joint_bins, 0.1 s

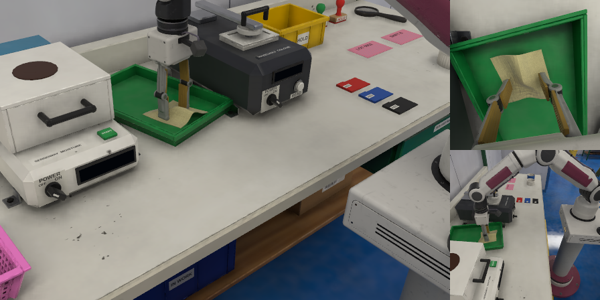R joints -18 53 72 0 55 5, 626 197 27, 0 0 -100, -22 98 0, 56. Camera -209 794 584, 62 -56 -55, -66 -75 3

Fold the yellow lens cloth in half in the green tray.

128 127 130 128 127 128 117
